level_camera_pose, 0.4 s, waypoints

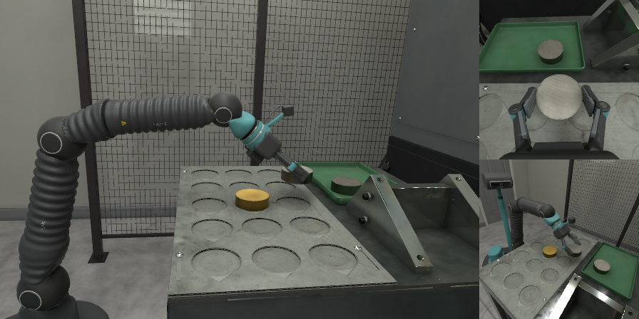R 150 233 780, 77 62 13, 17 0 -99, 76. Camera 1196, 1 26 97, 100 -4 0
R537558445577562513517500401076

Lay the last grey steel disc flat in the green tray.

R559559478572562532540500409066
